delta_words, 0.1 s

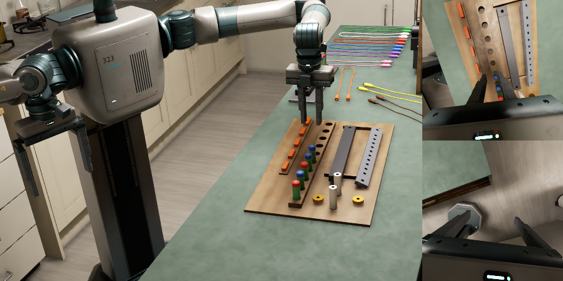R -430 693 1203, 0 100 0, -79 0 -62, 128. L 206 810 1606, 0 100 0, 91 0 -42, 35. Base. Camera 960, -5 47 88, 99 11 0

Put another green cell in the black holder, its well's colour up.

R right 0 L left 5 down 31 near 31 tipaway 0 B500500500
